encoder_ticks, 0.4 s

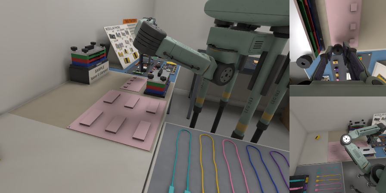R joints 4 109 78 118 -112 -91 15, 390 -373 71, 0 0 -100, 66 -75 0, 29. Torso joints 606. Base. Camera 867 466 381, -45 -76 -46, -88 47 9
2088,3288,2935,3389,770,1009,2221,29,606,0,0,2048

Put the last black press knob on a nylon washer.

2090,3311,2872,3354,723,955,2026,22,605,0,0,2048
